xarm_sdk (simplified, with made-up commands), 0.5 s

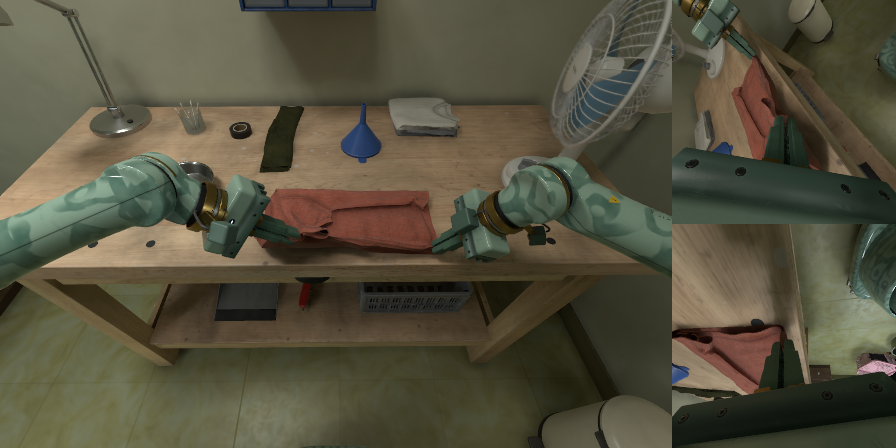R 471 -199 918, 19 42 -89, -98 0 -21, 3. L 438 77 994, 17 -73 -66, -40 56 -72, 3. Base. Head 0 50. Camera 140 0 1379, 64 0 -77, 0 -100 0
right.set_servo_cartesian([470.7, -198.9, 917.6, -166.4, 24.0, -84.4])
right.set_gripper_position(23)
left.set_servo_cartesian([438.4, 77.0, 993.8, -132.5, -11.4, -156.3])
left.set_gripper_position(20)
base.move(0.0, 0.0, 0.0)
head.move(0.0, 50.0)

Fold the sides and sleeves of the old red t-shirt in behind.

right.set_servo_cartesian([487.6, -199.8, 921.2, -177.3, 24.6, -89.0])
right.set_gripper_position(0)
left.set_servo_cartesian([484.0, 76.2, 1008.7, -141.1, -24.2, -143.0])
left.set_gripper_position(0)
base.move(0.1, 0.0, 0.0)
